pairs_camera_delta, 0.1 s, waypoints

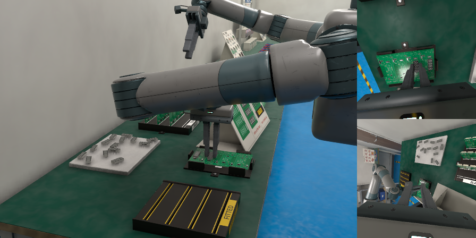R 34 -244 1351, -23 88 -43, 22 47 85, 30. L 107 110 1212, 2 92 39, -96 -10 27, 15. Base. Camera 516, 1 -95 -30

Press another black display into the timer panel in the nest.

R: position x=-1 y=+0 z=+0 rotation rx=+0.5 ry=-0.5 rz=+0.0 grip=-1 | L: position x=+1 y=+4 z=+2 rotation rx=-5.0 ry=+0.1 rz=+1.4 grip=-15 | base forward=+0 left=+0 turn_left=+0.0
